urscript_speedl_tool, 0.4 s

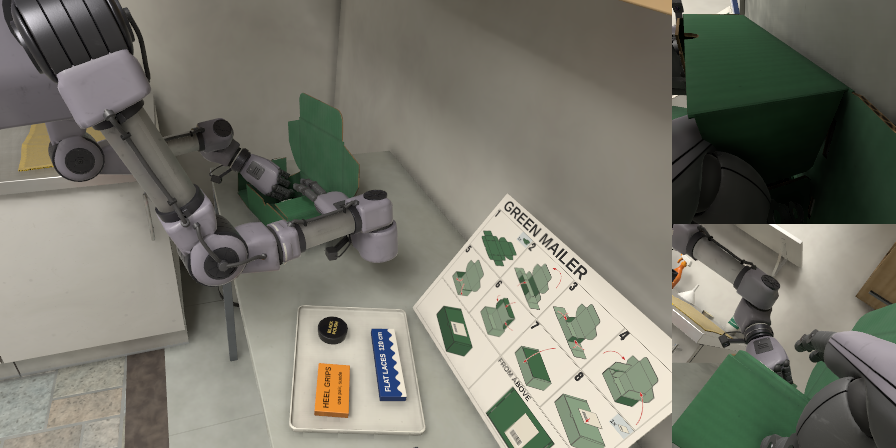R -8 643 889, -36 77 53, -43 -64 64, 93, tips 16 31 123, 29 134 106, 5 142 112, -12 43 55, -28 40 51. L -85 697 1085, 66 61 45, -56 0 83, 0, tips 16 -39 123, 21 -52 125, 5 -50 125, -12 -43 55, -28 -40 51. Base. Camera 722, 4 59 81, 100 -7 0

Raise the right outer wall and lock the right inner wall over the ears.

speedl(in_tool([0.000, 0.000, 0.000, 0.00, 0.00, 0.00]), a=5) # right
rq_move(37) # right
set_thumb([-0.005, -0.036, 0.006]) # right
set_index([-0.006, -0.043, 0.032]) # right
set_middle([0.000, -0.051, 0.030]) # right
set_ring([0.000, 0.000, 0.000]) # right
set_little([0.000, 0.000, 0.000]) # right
speedl(in_tool([0.000, 0.000, 0.000, 0.00, 0.00, 0.00]), a=5) # left
rq_move(255) # left
set_thumb([0.000, 0.000, 0.000]) # left
set_index([0.000, 0.000, 0.000]) # left
set_middle([0.000, 0.000, 0.000]) # left
set_ring([0.000, 0.000, 0.000]) # left
set_little([0.000, 0.000, 0.000]) # left
set_base([0.000, 0.000, 0.000])
